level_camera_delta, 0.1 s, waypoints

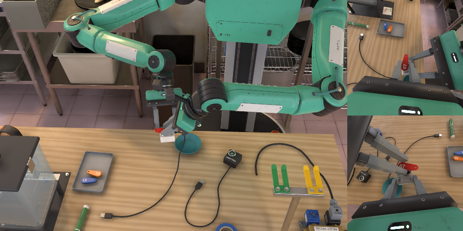R -61 891 791, 4 79 -62, -100 0 -7, 44. L -58 856 755, -62 77 13, 19 -2 98, 21. Camera 1005, -3 73 69, 100 4 0

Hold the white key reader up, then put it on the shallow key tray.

R500501500500500500490 L492508508500501501479
